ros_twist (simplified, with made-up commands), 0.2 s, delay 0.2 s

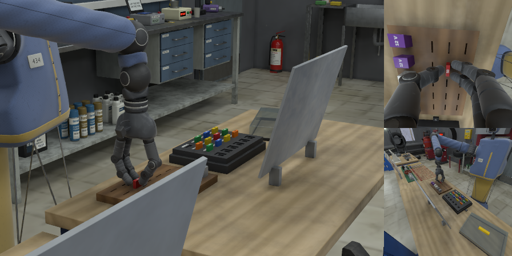R 606 -384 49, 0 0 -100, -97 26 0, 13, tips 0 -19 176, 15 17 178, -15 17 178. Base. Camera 1142 -1852 624, -25 93 -27, 97 26 1

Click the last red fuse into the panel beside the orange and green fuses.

twist: {linear: {x: 0.000, y: 0.000, z: 0.000}, angular: {x: 0.00, y: 0.00, z: 0.00}}
gripper: {position: 0.004}
thumb: {thumb_x: 0.000, thumb_y: 0.020, thumb_z: 0.000}
index: {index_x: 0.000, index_y: -0.024, index_z: 0.000}
middle: {middle_x: 0.000, middle_y: -0.026, middle_z: 0.000}
cmd_vel: {linear: {x: 0.000, y: 0.000}, angular: {z: 0.00}}
